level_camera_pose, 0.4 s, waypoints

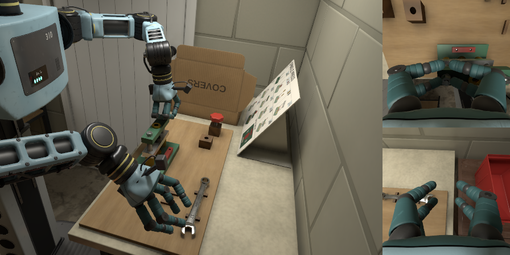R 2 451 383, 75 65 -16, -21 0 -98, 35, tips 19 -25 131, 19 26 131, -19 26 131, -19 -25 131. L -42 452 773, 16 99 -5, -29 0 -96, 5, tips 19 11 106, 19 -10 106, -19 -14 109, -19 15 108. Base. Camera 1443, 4 52 85, 100 -7 0
R501613346575565484479500402035t500500500i500500500m500500500r500500500 L489613443516599495471500404005t500500500i500500500m500500500r500500500 B500500500

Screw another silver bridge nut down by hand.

Rt500499500i500501500m500501500 L485613439502598482401500486005t500501500m500506496r500495497
